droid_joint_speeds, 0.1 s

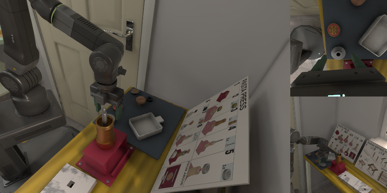R joints 52 25 89 0 66 -80, 284 -390 60, 0 0 -100, 47 -88 0, 79. Torso joints 266. Base. Camera 88 -800 515, 53 57 -63, 79 -61 11

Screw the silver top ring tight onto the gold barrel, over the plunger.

[0.01, 0.09, 0.11, 0.00, -0.20, -0.01, 0.28, 0.000, 0.000, 0.000, 0.00]
